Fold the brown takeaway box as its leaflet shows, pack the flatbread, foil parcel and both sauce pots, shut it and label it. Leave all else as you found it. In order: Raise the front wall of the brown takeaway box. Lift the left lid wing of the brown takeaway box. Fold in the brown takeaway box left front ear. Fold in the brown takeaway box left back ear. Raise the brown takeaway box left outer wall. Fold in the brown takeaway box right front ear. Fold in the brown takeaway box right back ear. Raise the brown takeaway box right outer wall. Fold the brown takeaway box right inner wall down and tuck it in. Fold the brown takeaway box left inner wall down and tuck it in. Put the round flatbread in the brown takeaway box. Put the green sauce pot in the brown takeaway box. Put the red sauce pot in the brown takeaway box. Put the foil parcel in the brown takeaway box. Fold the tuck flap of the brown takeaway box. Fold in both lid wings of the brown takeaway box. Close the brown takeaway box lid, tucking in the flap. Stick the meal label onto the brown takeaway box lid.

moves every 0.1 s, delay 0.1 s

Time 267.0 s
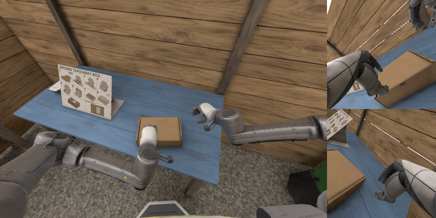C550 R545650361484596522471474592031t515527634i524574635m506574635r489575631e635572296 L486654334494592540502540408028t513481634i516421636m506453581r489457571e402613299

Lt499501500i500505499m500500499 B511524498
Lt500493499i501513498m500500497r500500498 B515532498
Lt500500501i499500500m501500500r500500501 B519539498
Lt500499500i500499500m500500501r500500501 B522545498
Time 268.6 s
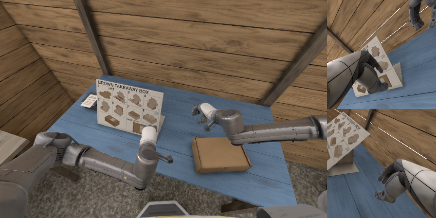C550 R546650360484596522471474592031t515527634i524574635m506574635r489575631e639572294 L487654334495592539502540408020t514475634i516424636m507453580r489457571e405613297

B517535498
B514528499
B510521499
B506513499
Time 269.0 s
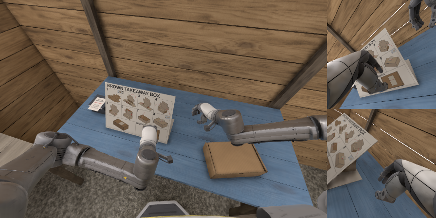C550 R546650360484596522471474592031t515527634i524574635m506574635r489575631e638572294 L487654334495592539502540408020t514475634i516424636m507453580r489457571e404613298

hold
hold
L501498499 B500500500
L493496502498502500500
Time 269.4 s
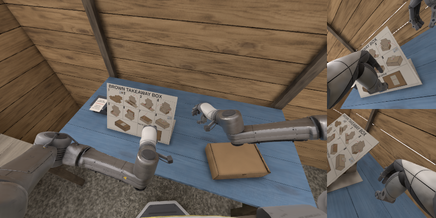C550 R546650360484596522471474592031t515527634i524574635m506574635r489575631e636572295 L486654334495592540502540408020t514475634i516424636m507453580r489457571e402613298

L482494506495504501500
L468489511492506501500e462467503
L459483515489509502500e450451502
L454480517487511502500e445440496
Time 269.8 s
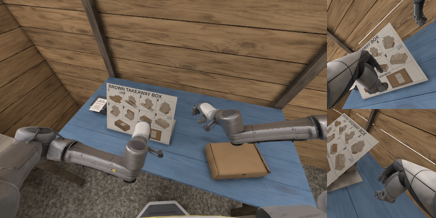C550 R545650360484596522471474592031t515527634i524574635m506574635r489575631e636572295 L477651338496595531495531405020t514475634i516424636m507453580r489457571e393605299

L452479517487511502500e446434491
L451479517487511502500e452432486
L451480518487511502500e460433483
L451482519488511502500
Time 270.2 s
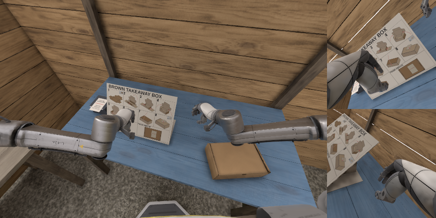C550 R546650360484596522471474592031t515527634i524574635m506574635r489575631e636572295 L459644344496599515479514403020t514475634i516424636m507453580r489457571e370578295

L452486519491509501500
L453493522498505498500
L454501524505502496500
L454507525510500496500
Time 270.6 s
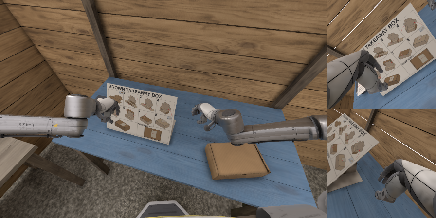C550 R546650360484596522471474592031t515527634i524574635m506574635r489575631e636572295 L436639354497600505467503406020t514475634i516424636m507453580r489457571e359558285

L454510525513499495500
L454512526513499495500
L455513526513499495500
L456514526514498495500
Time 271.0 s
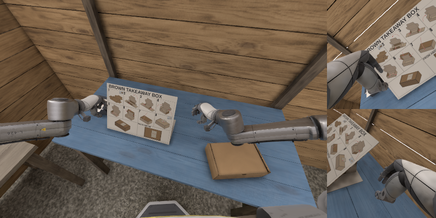C550 R546650360484596522471474592031t515527634i524574635m506574635r489575631e636572295 L416643367504598522468522408020t514475634i516424636m506453580r489457572e353562273

L456514526514498494500
L456514526514498494500
L455514525514498495500
L456515524513498495500
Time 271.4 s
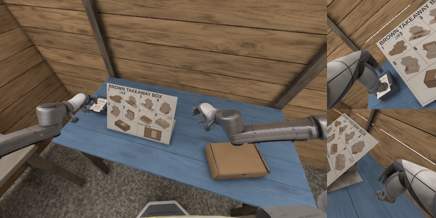C550 R546650360484596522471474592031t515527634i524574635m506574635r489575631e636572295 L397648380511591540472542413020t514475634i516424636m506453580r489457572e354582262

L459514522512497495500
L470512516509497496500
L482508510506498498500
L492504504504499499500
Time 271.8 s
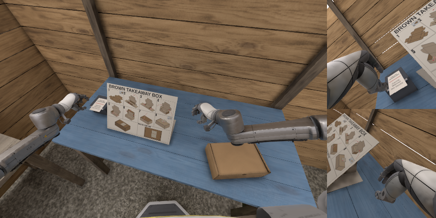C550 R546650360484596522471474592031t515527634i524574635m506574635r489575631e636572295 L381652389516583553477555420020t514475634i516424636m506453580r489457572e364605258

L498501500502499500500
hold
hold
hold
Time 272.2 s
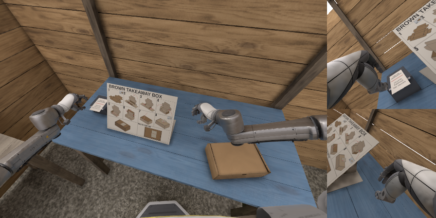C550 R546650360484596522471474592031t515527634i524574635m506574635r489575631e636572295 L380653390516582555478557421020t514475634i516424636m506453580r489457572e367609258

hold
L502499500
L503499500
L503499499
hold
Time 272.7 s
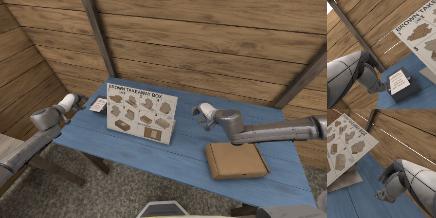C550 R546650360484596522471474592031t515527634i524574635m506574635r489575631e636572295 L380653390515582555478557421020t514475634i516424636m506453580r489457572e367609259

hold
L505512498506500498500
L510526496511500497500
L511532496512500497500
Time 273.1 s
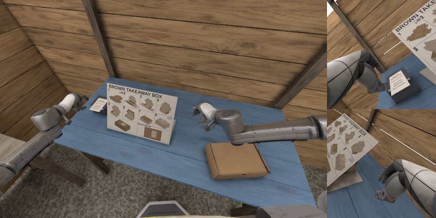C550 R546650360484596522471474592031t515527634i524574635m506574635r489575631e636572295 L381655390517580558478560423020t514475634i516424636m506453580r489457572e370613258

L510529498511500497500
L509524502509499498500
L508517507506499499500
L506509511
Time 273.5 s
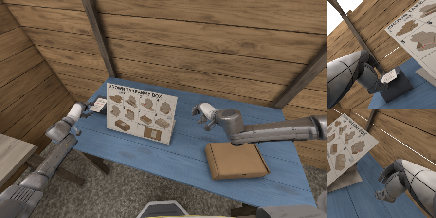C550 R546650360484596522471474592031t515527634i524574635m506574635r489575631e636572295 L386667390520569570481573434020t514475634i516424636m506453580r489457572e389629259

L505502513
L503499510500500500500
L502498506
L501499502
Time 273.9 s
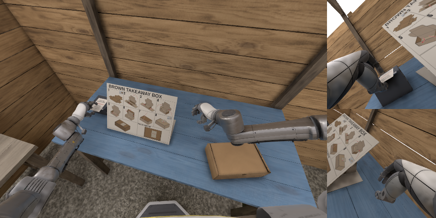C550 R546650360484596522471474592031t515527634i524574635m506574635r489575631e636572295 L388670395520567572482574436020t514475634i516424636m506453580r489457572e393629266

hold
hold
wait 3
L499498499
hold
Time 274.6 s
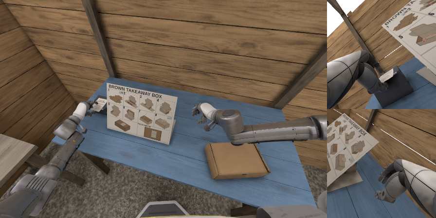C550 R546650360484596522471474592031t515527634i524574635m506574635r489575631e636572295 L388670396520567572482574436020t514475634i516424636m506453580r489457572e394629267

hold
hold
Lt501496500i500504500
Lt501494500i500505500
Li500506500
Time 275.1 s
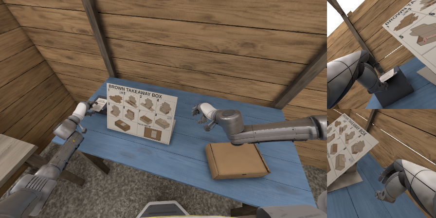C550 R546650360484596522471474592031t515527634i524574635m506574635r489575631e636572295 L388670396520567572482574436018t515473634i516426636m506453580r489457572e393629267

Lt501495500i500506500
Lt501496500i500506500
Lt500496500i500506500
Lt501496500i501506500
